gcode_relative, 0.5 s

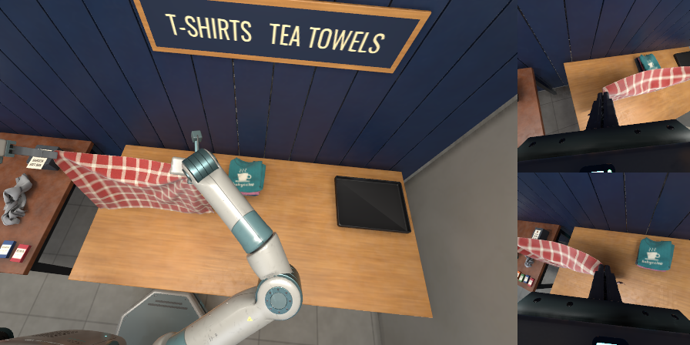R 642 -251 1253, 39 38 -84, 15 -93 -34, 3. L 641 228 1254, 39 -38 -84, -16 -93 34, 2. Base. Camera 278 -496 1970, 47 2 -88, 10 -99 4

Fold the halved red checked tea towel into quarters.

T1 G91 G1 X0.0 Y0.0 Z0.0 A0.0 B0.0 C0.0 S5.2
T2 G91 G1 X0.0 Y0.0 Z0.0 A0.0 B0.0 C0.0 S0.0
